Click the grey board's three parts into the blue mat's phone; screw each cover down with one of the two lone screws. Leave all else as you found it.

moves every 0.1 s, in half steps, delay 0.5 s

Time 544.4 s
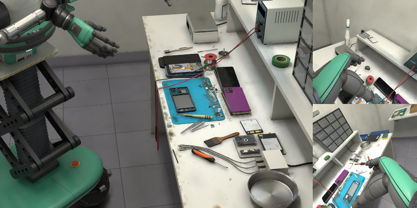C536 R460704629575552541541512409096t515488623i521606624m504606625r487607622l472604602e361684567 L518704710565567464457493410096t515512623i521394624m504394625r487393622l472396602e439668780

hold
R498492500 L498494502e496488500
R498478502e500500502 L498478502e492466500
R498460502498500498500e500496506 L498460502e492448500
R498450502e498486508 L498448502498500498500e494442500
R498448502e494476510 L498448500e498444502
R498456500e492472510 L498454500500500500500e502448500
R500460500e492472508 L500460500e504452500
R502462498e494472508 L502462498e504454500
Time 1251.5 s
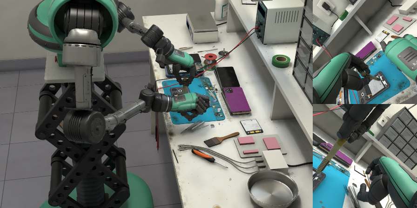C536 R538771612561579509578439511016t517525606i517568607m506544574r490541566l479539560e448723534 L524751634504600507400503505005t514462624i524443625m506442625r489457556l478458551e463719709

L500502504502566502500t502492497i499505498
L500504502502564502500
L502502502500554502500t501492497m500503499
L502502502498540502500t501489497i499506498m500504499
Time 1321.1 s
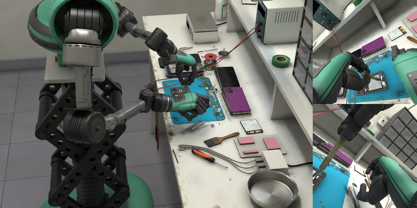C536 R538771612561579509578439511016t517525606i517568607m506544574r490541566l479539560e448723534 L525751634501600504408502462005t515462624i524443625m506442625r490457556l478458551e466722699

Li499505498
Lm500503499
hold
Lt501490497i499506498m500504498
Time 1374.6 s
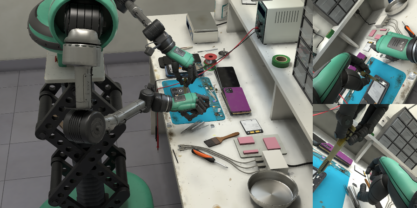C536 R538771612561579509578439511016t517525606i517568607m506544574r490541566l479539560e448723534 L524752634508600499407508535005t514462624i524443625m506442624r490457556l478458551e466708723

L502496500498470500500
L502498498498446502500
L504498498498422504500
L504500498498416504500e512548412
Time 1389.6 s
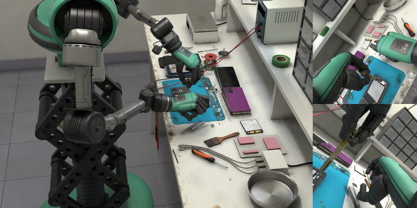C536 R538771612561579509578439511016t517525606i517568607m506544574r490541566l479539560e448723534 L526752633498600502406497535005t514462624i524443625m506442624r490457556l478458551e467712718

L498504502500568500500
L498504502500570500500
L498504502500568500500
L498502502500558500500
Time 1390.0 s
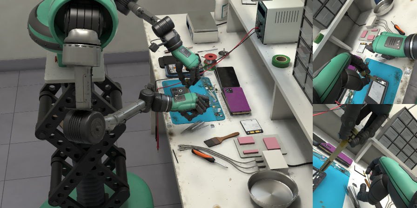C536 R538771612561579509578439511016t517525606i517568607m506544574r490541566l479539560e448723534 L526752633499600502419498559005t514462624i524443625m506442624r490457556l478458551e468707723

L498502502500544500500
L500502500500526502500
hold
L500502500500502500500
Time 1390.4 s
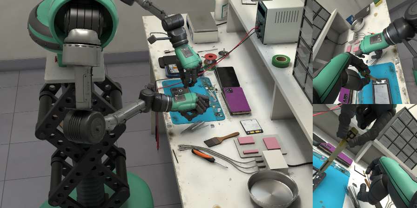C536 R538771612561579509578439511016t517525606i517568607m506544574r490541566l479539560e448723534 L525752633501600503458498591005t514462624i524443625m506442624r490457556l478458551e473700726

hold
hold
L504504506496500504500
L507504512490502506500
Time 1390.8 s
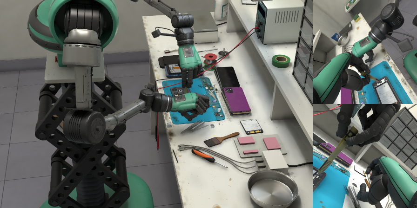C536 R538771612561579509578439511016t517525606i517568607m506544574r490541566l479539560e448724534 L525752633501600502483498599005t514462624i524443625m506442624r490457556l478458551e476698725

L507506512492512506500
L504506506498526504500
L502504500500540500500t501490497
L500504500500552500500
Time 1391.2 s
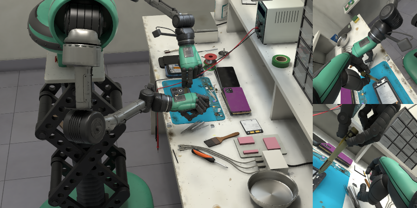C536 R538771612561579509578439511016t517525606i517568607m506544574r490541566l479539560e448724534 L525752633501600501484499599005t514462624i524443625m506442624r490457556l478458551e476698726

L500504500502558500500
L500504500502560500500
L500504500500560500500
L500504500500560502500
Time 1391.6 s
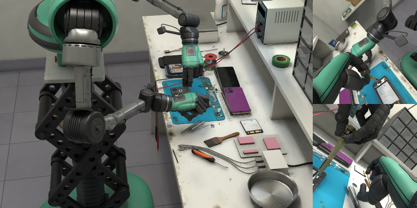C536 R538771612561579509578439511016t517525606i517568607m506544574r490541566l479539560e448723534 L526752635498600497501503600005t514462624i524443625m506442624r490457556l478458551e477698724

L500504498502560500500
L500504498502558500500
L500504500502550500500
L500504500502538500500
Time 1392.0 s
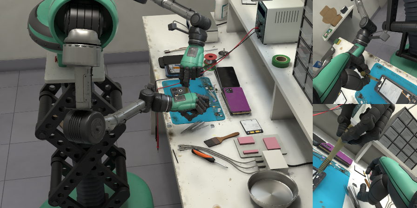C536 R538771612561579509578439511016t517525606i517568607m506544574r490541566l479539560e448724534 L526752635498600498543503590005t514462624i524443625m506442624r490457556l478458551e485698717

L500504500500522500500
hold
hold
L500504500502502500500
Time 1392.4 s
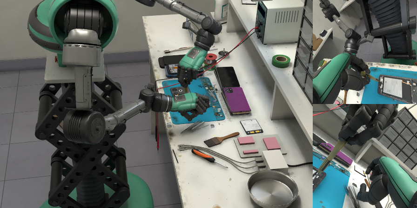C536 R538771612561579509578439511016t517525606i517568607m506544574r490541566l479539560e448724534 L526752634497600499575502566005t514462624i524443625m506442624r490457556l478458551e492696708

L504502498504502504500
L508504496504502506500
L506504496502512504500
L502504498502526502500
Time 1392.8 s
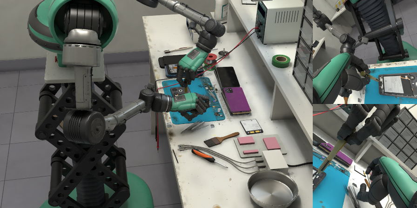C536 R538771612561579509578439511016t517525606i517568607m506544574r490541566l479539560e448724534 L526752634497600499581502558005t514462624i524443625m506442624r490457556l478458551e493696705

L498504498502542500500
L498504498500554500500
L498502498500560500500
L498502500500562500500
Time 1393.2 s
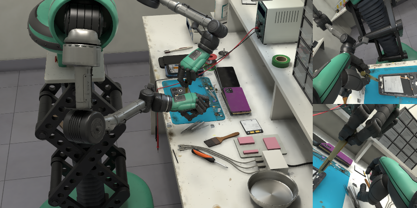C536 R538771612561579509578439511016t517525606i517568607m506544574r490541566l479539560e448724534 L527752634494600501583504555005t514462624i524443625m506442624r490457556l478458551e495695702

L498504500500562500500
L498504500500562500500
L498502500500562500500
L498502498502560500500t502491497i499506498m500504499
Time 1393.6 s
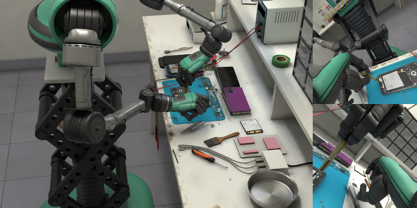C536 R538771612561579509578439511016t517525606i517568607m506544574r490541566l479539560e448724534 L527752633495600503598504522005t514462624i524443625m506442624r490457556l478458551e499693693

L500502498502550500500
L500502500500540500500
L498502500500524500500
hold
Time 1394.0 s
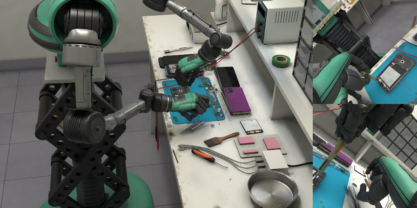C536 R538771612561579509578439511016t517525606i517568607m506544574r490541566l479539560e448724534 L526752634497600504597504477005t514462624i524443625m506442624r490457556l478458551e502691686

hold
hold
L500498500
L502496500500496500500
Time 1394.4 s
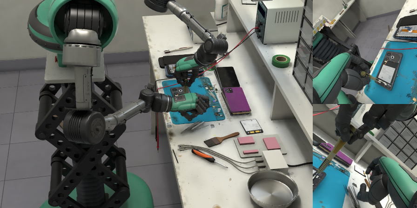C536 R538771612561579509578439511016t517525606i517568607m506544574r490541566l479539560e448724534 L526752633498600505586504450005t515462624i524443625m507442624r490457556l478458551e503689682

L502496502500478498500t501492497i498505498m499503499e505484512
L502498502500454498500e509472524
L502498504498430498500e508468540
L500498504498412498500t502490497i499506498e497484560
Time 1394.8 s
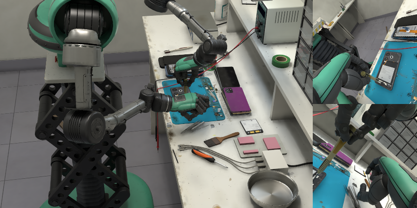C536 R538771612561579509578439511016t517525606i517568607m506544574r490541566l479539560e448724534 L526752633498600505586504449005t515462624i524443625m507442625r490457556l478458551e503689682

L500496504498402498500t502488496i499507497m500505498
L498500506498400498500t502487496i499508497
L500498506496400498500
L498498504496400496500
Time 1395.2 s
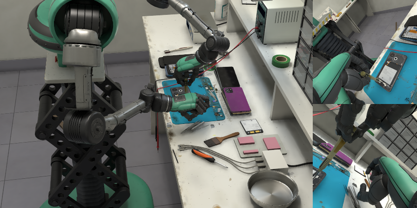C536 R538771612561579509578439511016t517525606i517568607m506544574r490541566l479539560e448724534 L526752634498600505598503478005t515462624i524442625m506442625r490457556l478458551e504685687

L498498504498400496500
L498500504498402498500t501489496
L498500502498402498500e442498577
L496498502498400498500t501490497i498506498m500504499
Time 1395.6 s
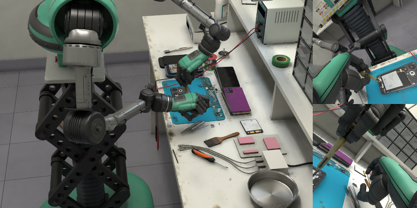C536 R538771612561579509578439511016t517525606i517568607m506544574r490541566l479539560e448724534 L526751634497600502587501549004t515462624i524443625m506442625r490457556l478458551e499687704

L496498502496402498500
L494500500496406496500t502491497e442512543
L494498498498408496500e435546523
L496498498498406498500t501493498i499506498m500503499e438562505
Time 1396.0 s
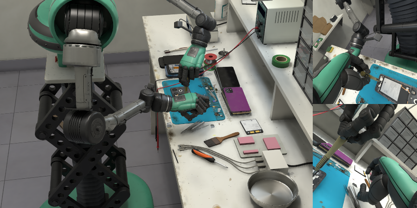C536 R538771612561579509578439511016t517525606i517568607m506544574r490541566l479539560e448724534 L526751635498600501533500594004t515462624i524443625m506442625r490457556l478458551e488689721

L498500498498402498500
L500500498500402496500i499505498
L500498498500400496500t501493498
L500498498500400496500m500502499
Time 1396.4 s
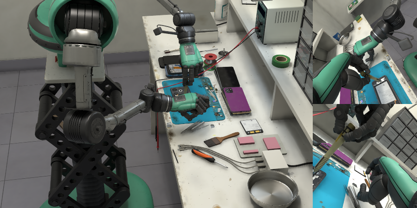C536 R538771612561579509578439511016t517525606i517568607m506544574r490541566l479539560e448723534 L525751635499600499464501593005t515462624i524442625m506442625r490457556l478458551e475692730

L500500496500400498500
L500500496500400498500e506562408
L500500498502414498500
L500498498502434500500
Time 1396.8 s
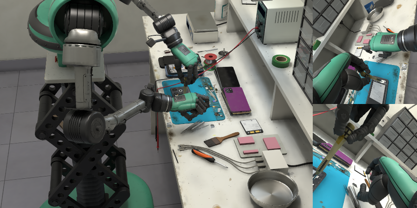C536 R538771612561579509578439511016t517525606i517568607m506544574r490541566l479539560e448724534 L525752635501600498411502546005t515462624i524443625m506442625r490457556l478458551e467705725

L500500500502460500500
hold
hold
L498498500
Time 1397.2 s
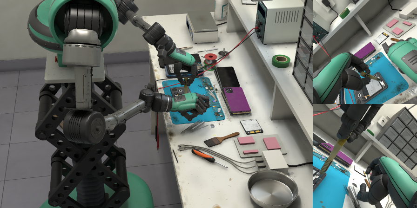C536 R538771612561579509578439511016t517525606i517568607m506544574r490541566l479539560e448724534 L525752634503600499402503478005t515462624i524443625m506442625r490457556l478458551e467718709

hold
L500498498506500502500
L502498496512500505500
L502498496510500504500
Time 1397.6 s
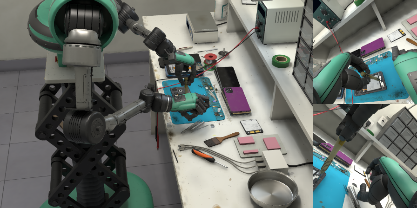C536 R538771612561579509578439511016t517525606i517568607m506544574r490541566l479539560e448724534 L525752634503600500408503462005t515462624i524443625m506442625r490457556l478458551e467720703

Lm500503499
hold
hold
hold
